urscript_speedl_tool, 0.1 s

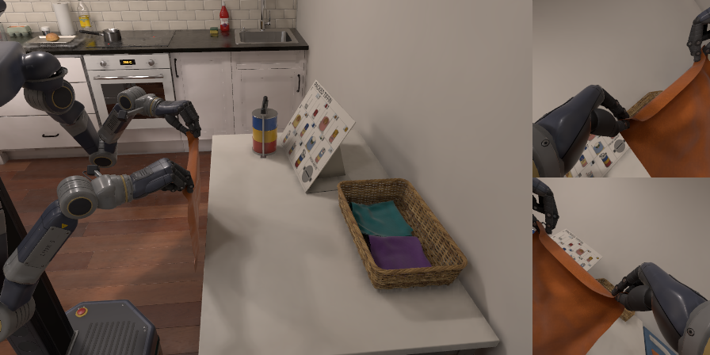R -189 502 714, 60 71 37, 60 -71 37, 0, tips 15 47 123, 26 50 125, 2 46 124, -10 43 56, -22 42 51. L -209 493 977, 65 71 -27, -65 71 27, 0, tips 15 -36 126, 22 -50 125, 8 -47 126, -10 -43 56, -22 -42 51. Base. Camera 1604, 0 55 83, 100 0 0

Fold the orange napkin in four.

speedl(in_tool([-0.046, 0.065, 0.067, 0.00, 0.00, 0.00]), a=5) # right
rq_move(254) # right
set_thumb([0.000, 0.000, 0.000]) # right
set_index([0.000, 0.000, 0.000]) # right
set_middle([0.000, 0.000, 0.000]) # right
set_ring([0.000, 0.000, 0.000]) # right
set_little([0.000, 0.000, 0.000]) # right
speedl(in_tool([-0.045, -0.062, 0.069, 0.00, 0.00, 0.00]), a=5) # left
rq_move(254) # left
set_thumb([0.000, 0.000, 0.000]) # left
set_index([0.000, 0.000, 0.000]) # left
set_middle([0.000, 0.000, 0.000]) # left
set_ring([0.000, 0.000, 0.000]) # left
set_little([0.000, 0.000, 0.000]) # left
set_base([0.000, 0.000, 0.00])
